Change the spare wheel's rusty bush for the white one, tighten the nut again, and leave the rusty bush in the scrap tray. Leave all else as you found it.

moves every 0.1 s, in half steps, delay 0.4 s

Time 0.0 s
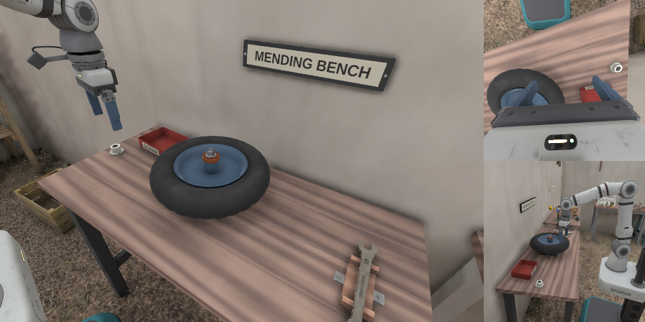C535 R419565384500600500427500568110e383479303

hold
B504500494
B514500479
B525499458
R507502502 B533499441
B536499432
R502500499 B532498432
B522498444
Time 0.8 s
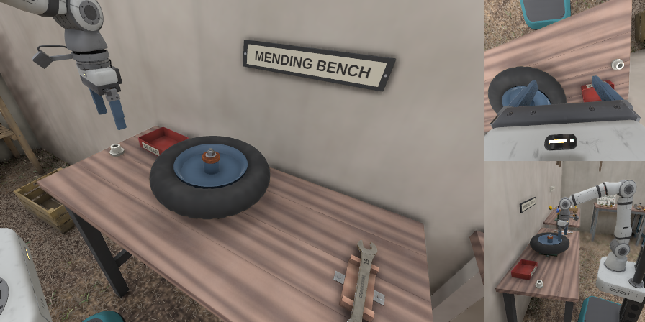C535 R423565385500600500429500570110e386479304

B509497466
R494498500
hold
R498500501
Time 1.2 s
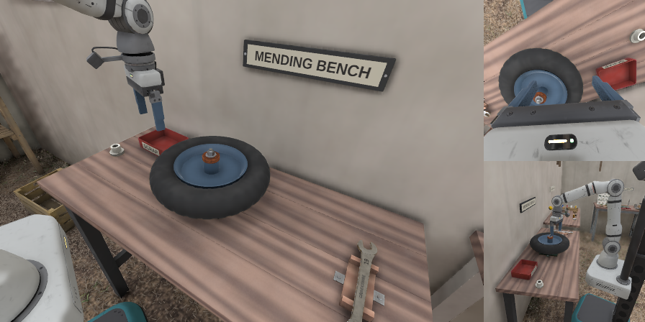C535 R448565387500600500439500579110e399479312

hold
hold
hold
hold
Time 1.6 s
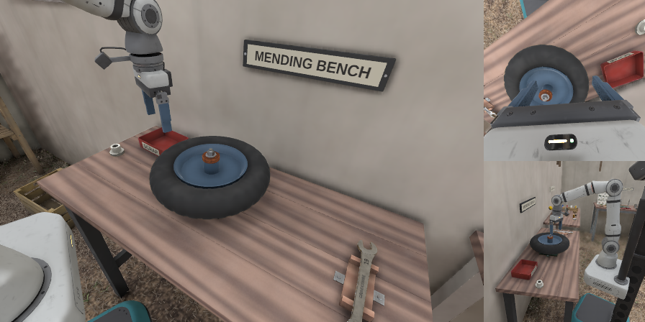C535 R451565386500600500442500581110e401479313

hold
R502500499500502500496 B500500500
R515504493500510500500
R531508481500520500488
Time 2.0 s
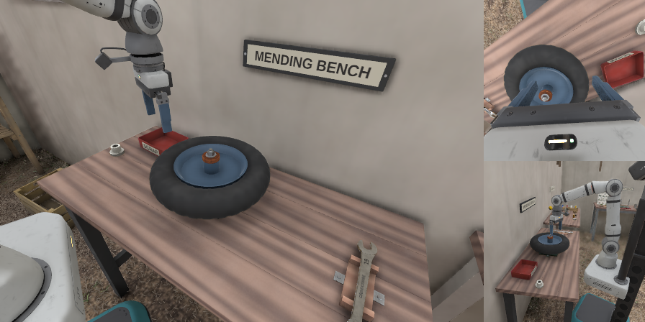C535 R451565386500600500442500581110e401479313

R555516469500534500500
R574520458500546500487
R591524449500556500500
R601528446500562500485
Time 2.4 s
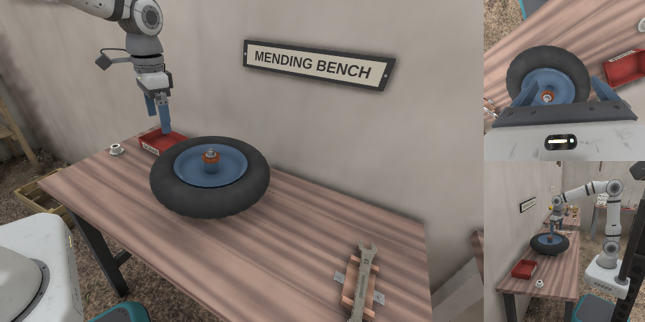C535 R452565384500600500446500584102e401479313

R604530443500566500500
R606528442499568498486
R607528441499566498500
R607530441499566498489
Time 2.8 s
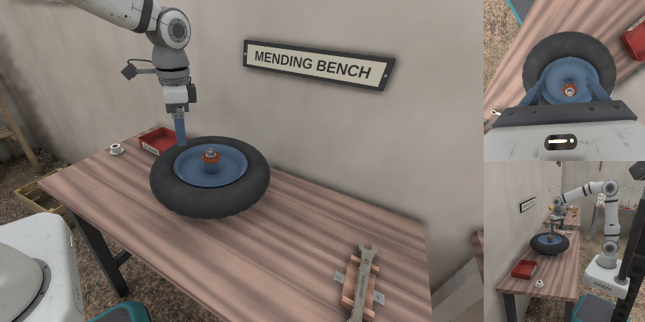C535 R469570376499600500478500598080e406479314

R604530441499566498500
R606530442499566498494
R606530442500568497500
R606530442500568497496
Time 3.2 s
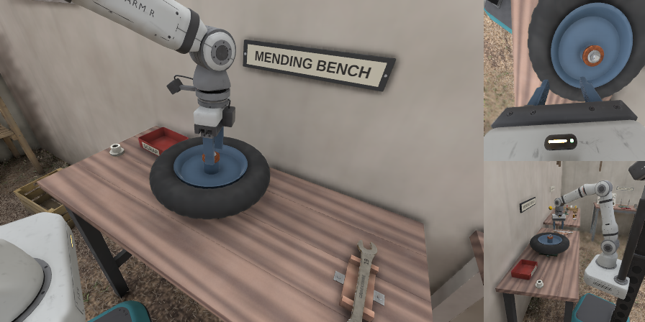C535 R492576364499600500526500596057e418482317

R606528442499566498500
R606528442500566500500
R606530442500566500500
R606530442499566498500
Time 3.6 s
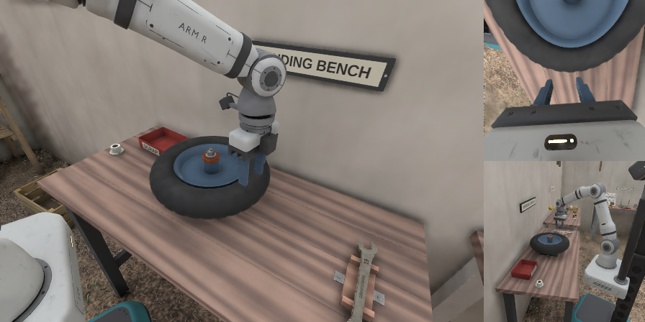C535 R514583351500600500569500572043e433488318

R607530444499566498500
R606528442499566498500
R604528441499566498500
R603528445500564497500
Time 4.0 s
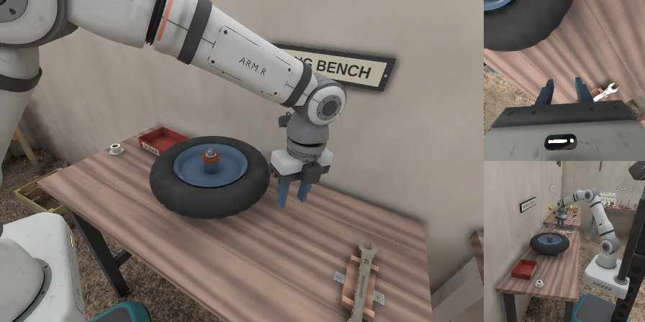C535 R536589339499600500595501531042e450497317

R594528450500558497500
R580526456499552498500
R561532467500540500500
R543542479500526500500
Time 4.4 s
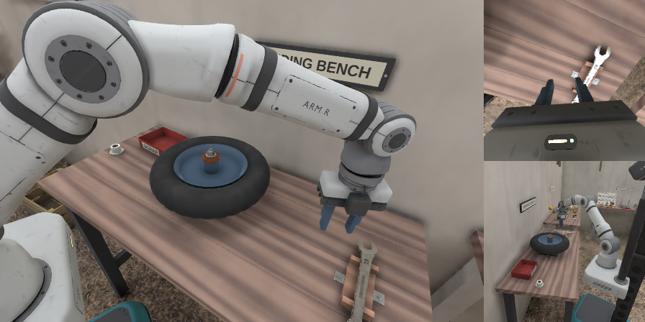C535 R558595327499600500599501483042e467512313

R522540489499512498500
R507532496500504497500
R500516500
R500506500
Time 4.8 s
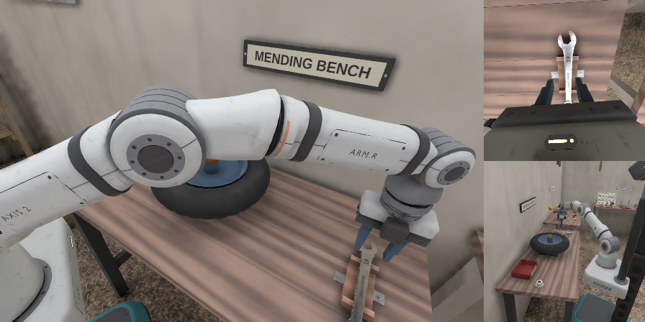C535 R574601319499600500587501451042e481532309

hold
hold
hold
R498518501
